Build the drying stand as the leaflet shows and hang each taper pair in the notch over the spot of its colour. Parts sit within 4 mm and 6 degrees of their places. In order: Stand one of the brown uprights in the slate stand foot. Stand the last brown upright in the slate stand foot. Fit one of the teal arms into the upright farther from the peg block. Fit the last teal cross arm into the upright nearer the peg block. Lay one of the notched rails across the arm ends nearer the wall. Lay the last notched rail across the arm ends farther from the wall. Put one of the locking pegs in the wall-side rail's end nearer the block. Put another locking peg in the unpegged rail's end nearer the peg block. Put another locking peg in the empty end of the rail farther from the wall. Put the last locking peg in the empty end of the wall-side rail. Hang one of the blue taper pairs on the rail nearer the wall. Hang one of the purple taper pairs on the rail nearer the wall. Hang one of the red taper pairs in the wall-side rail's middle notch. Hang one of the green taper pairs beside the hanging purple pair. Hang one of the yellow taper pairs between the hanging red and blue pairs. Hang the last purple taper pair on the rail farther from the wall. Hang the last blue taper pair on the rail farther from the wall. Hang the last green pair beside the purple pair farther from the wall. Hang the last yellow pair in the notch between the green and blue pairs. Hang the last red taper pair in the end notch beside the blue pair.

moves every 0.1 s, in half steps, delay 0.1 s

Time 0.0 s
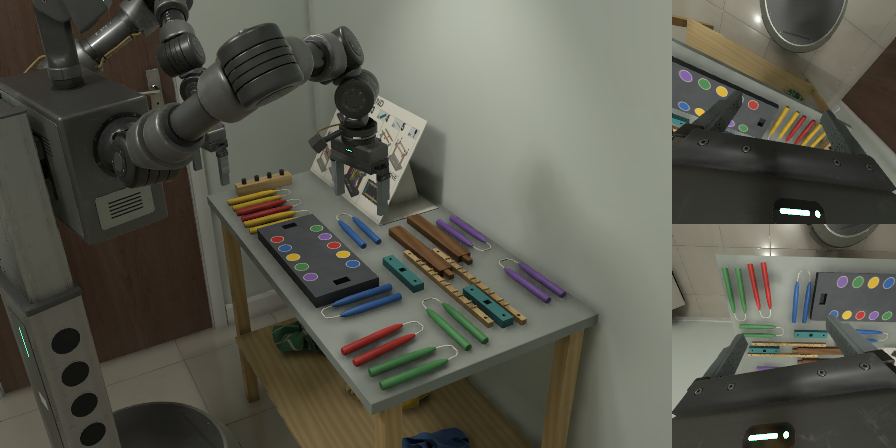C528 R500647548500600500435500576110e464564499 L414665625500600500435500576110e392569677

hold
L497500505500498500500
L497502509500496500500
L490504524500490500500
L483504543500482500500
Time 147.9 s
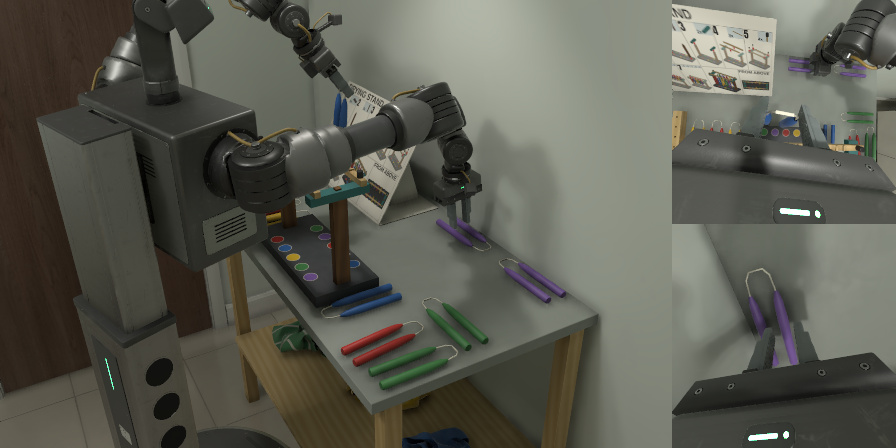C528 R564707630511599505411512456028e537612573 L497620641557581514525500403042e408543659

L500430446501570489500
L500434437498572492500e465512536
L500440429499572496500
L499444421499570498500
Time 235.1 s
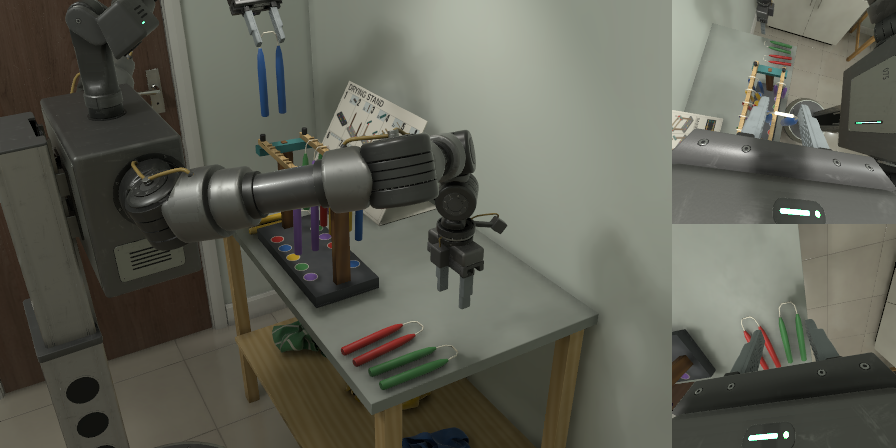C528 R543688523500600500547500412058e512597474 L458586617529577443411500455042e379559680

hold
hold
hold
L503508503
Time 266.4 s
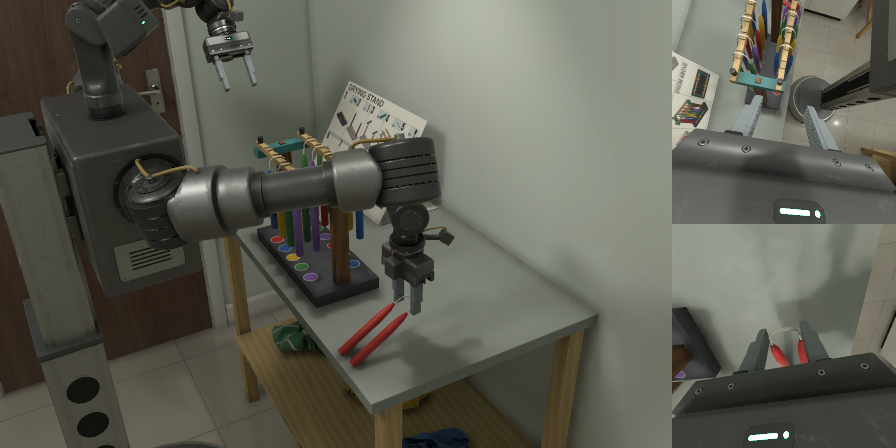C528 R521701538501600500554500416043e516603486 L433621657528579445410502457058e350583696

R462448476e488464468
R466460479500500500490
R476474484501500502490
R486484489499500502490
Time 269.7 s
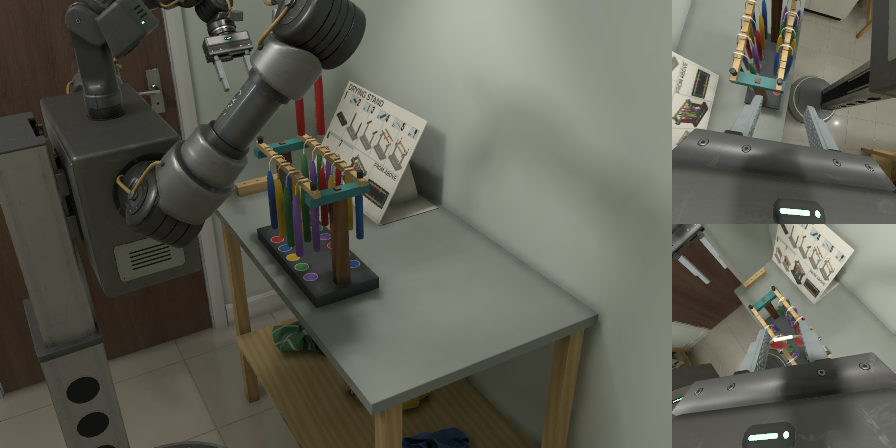C528 R474590603498577563600500503042e486549497 L433621657528579445410502457058e350583696

R412514597502460501500
R418534587502464501500
R427548576500470500500e486520586
R448554551500478500500e494522562
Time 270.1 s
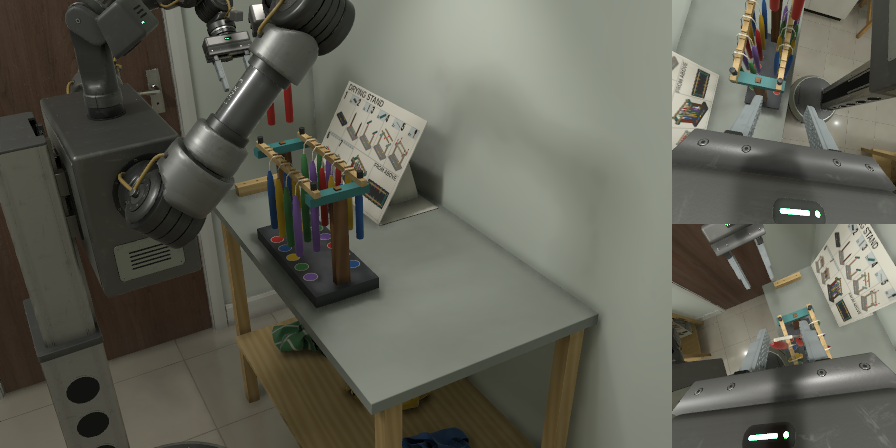C528 R456593624479577560594500533042e483551520 L433622658528579445410502457058e350583696

R469554528502486501500e507526538
R486544510502494501500e512524519
R498532501500498500500
R501518498
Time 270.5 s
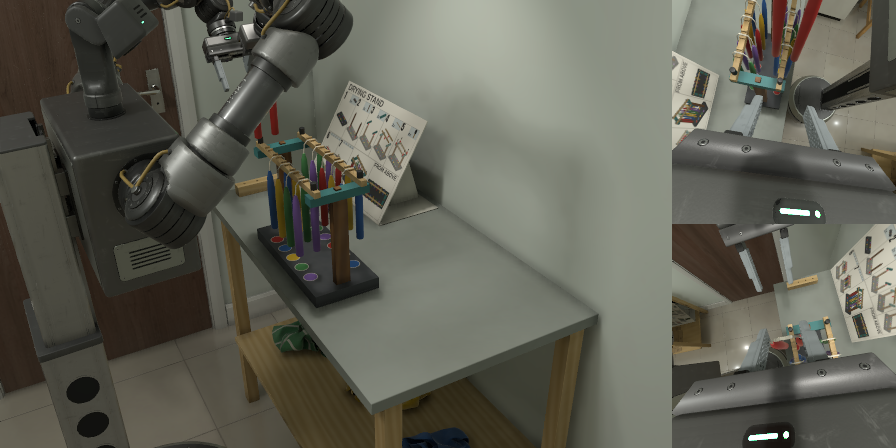C528 R448604633472577557590500544042e484556530 L433622658528579445410502457058e350583696

R499512498
hold
hold
hold
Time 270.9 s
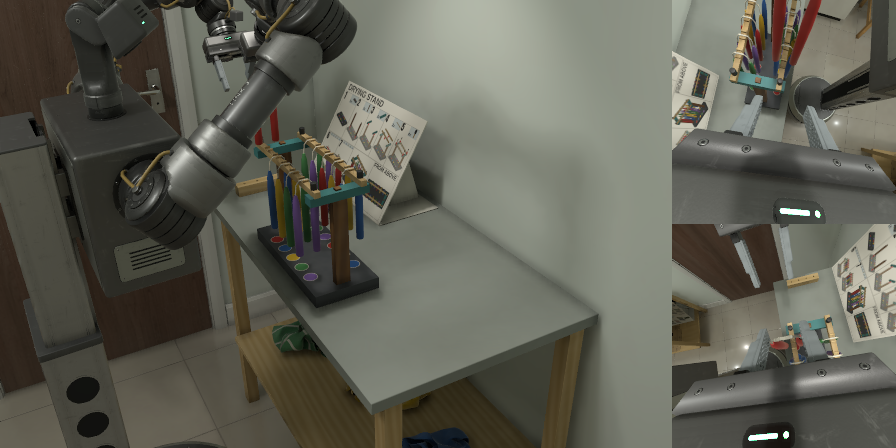C528 R448607633472577557590500544042e485557530 L433622657528579445410502457058e350583696

hold
hold
hold
R500504500
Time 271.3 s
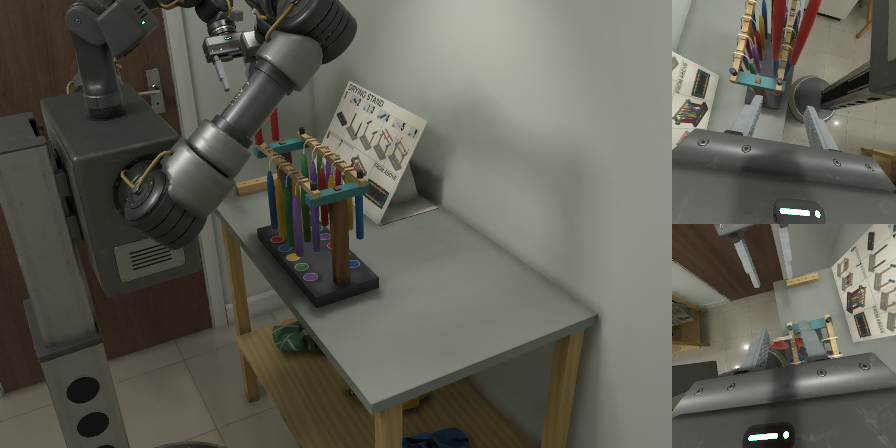C528 R448607632472577557590500544042e485557530 L433621657528579445410502457058e350583696

R500510500499500498500
R499526498
R499544498
R500558500
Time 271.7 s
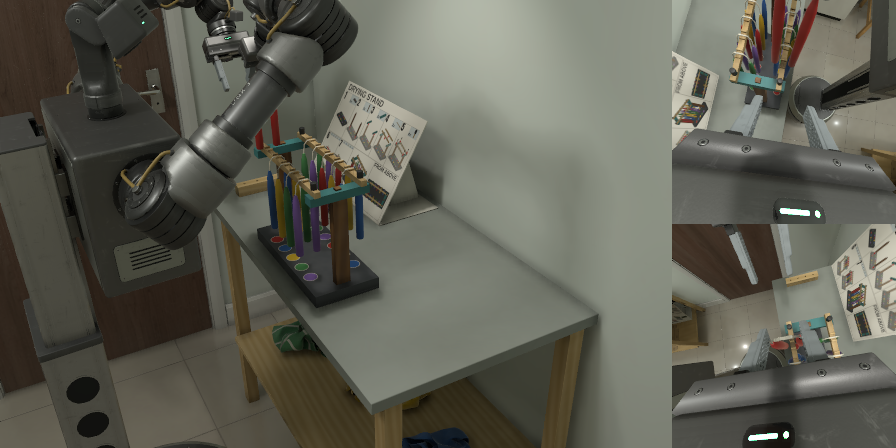C528 R448611632473578557590499544042e485558531 L433621657528579445410502457058e350583696

R502568499
R502582499
R500590500
R499596498e521546521
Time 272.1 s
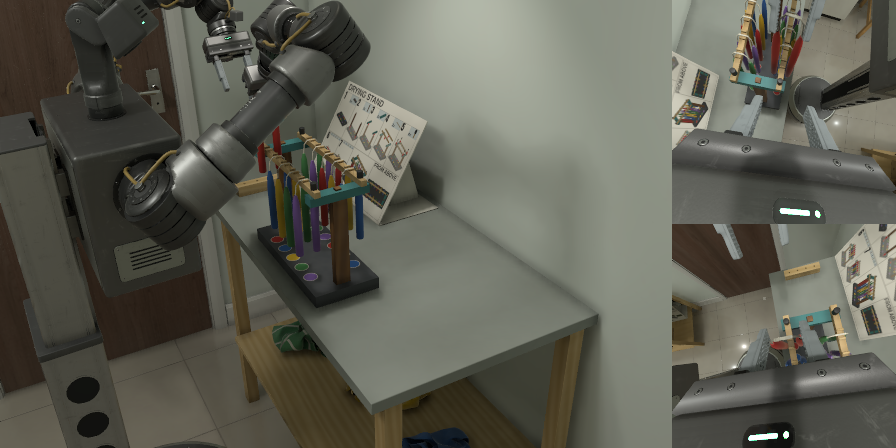C528 R448627633473578557590499544042e490565534 L433622657528579445410502457058e350583696

R499596498
R500590500
R499584498
R499562498
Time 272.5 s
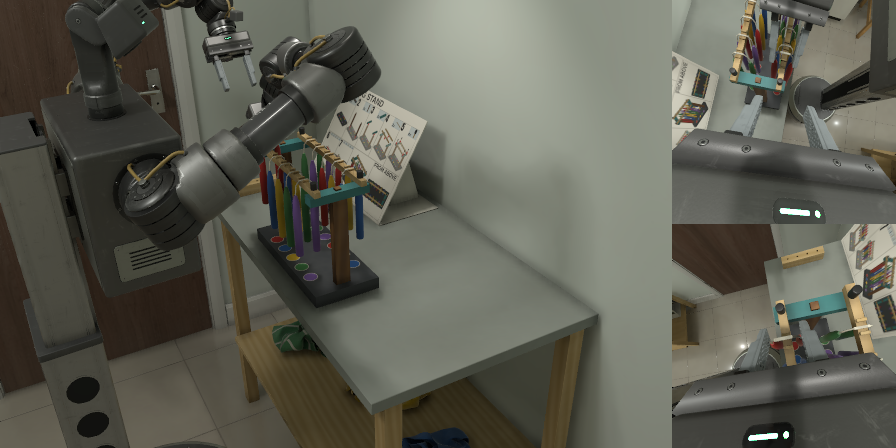C528 R448648633473578557590499544042e495577539 L433621657528579445410502457058e350583696

R499538498
R500520500
R500510500
R502504499
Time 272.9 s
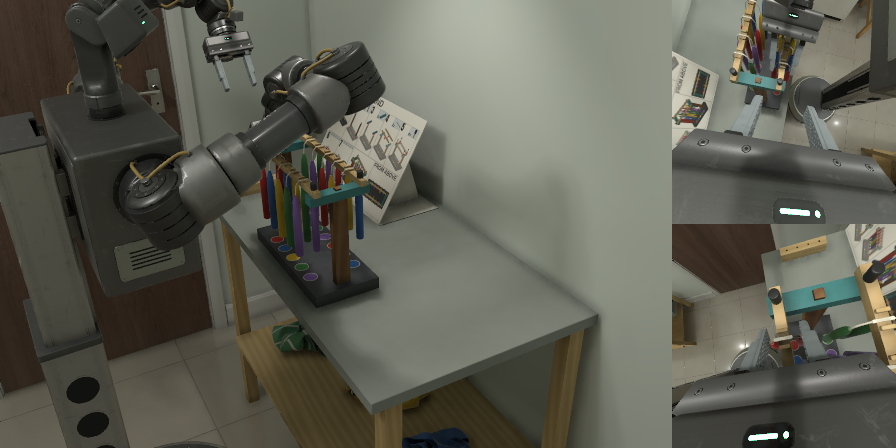C528 R448656633473578557590500544042e497583541 L433621657528579445410502457058e350583696

hold
hold
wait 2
R499500498500500500516
hold
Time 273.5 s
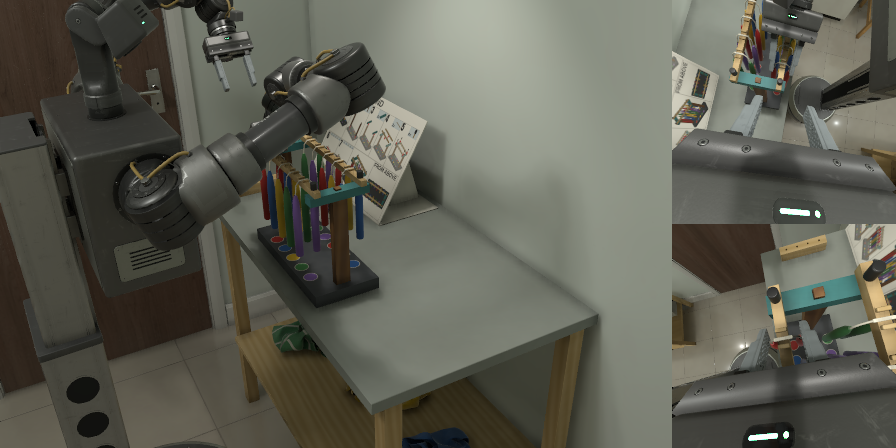C528 R448656633473578557590499544042e497584541 L433622657528579445410502457058e350583696

hold
R500498500
hold
hold
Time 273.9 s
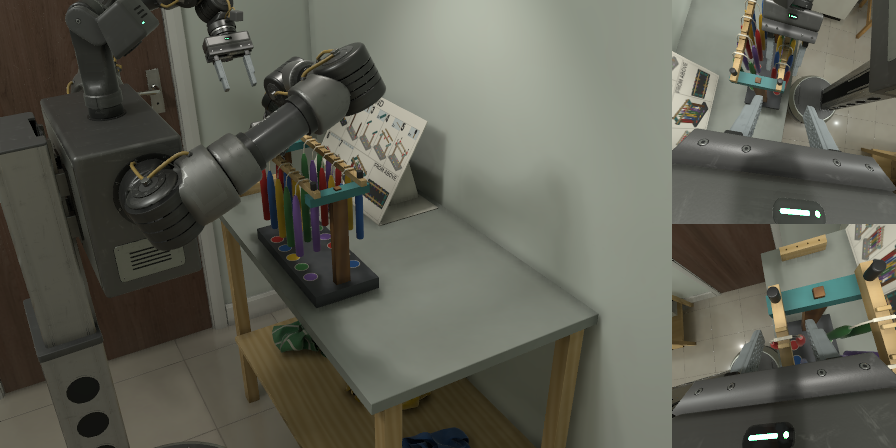C528 R448656632473578557590500544058e497584541 L433622657528579445410502457058e350583696

hold
R501496496
R504490493
R508480485
R508472479
